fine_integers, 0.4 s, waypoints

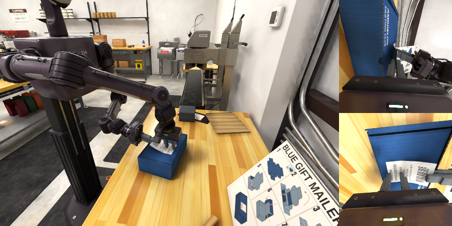R 600 -18 98, 1 26 -97, -100 1 0, 24. L 513 -21 106, 98 -2 -18, 18 -1 98, 4. Base. Camera 817 -598 596, -32 83 -46, 94 35 0
59982,-1761,9765,-20764,20862,2663,2360,51259,-2113,10607,13504,13215,11099,408,0,0,0

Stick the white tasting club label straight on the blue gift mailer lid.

59938,-1771,9449,-20778,20868,2682,2372,51326,-2133,10578,13499,13207,11114,1108,8,1,0
